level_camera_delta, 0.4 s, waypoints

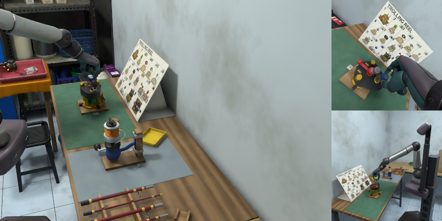R -330 620 1433, 0 100 0, 85 0 52, 11, tips 15 28 124, 15 65 126, 7 44 74, -10 40 66, -21 39 60. Base. Camera 794, 1 48 88, 100 -3 0

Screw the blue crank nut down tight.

R500500499500512500489t502521493i504478492m500500495r500500495l501500496 B500500500
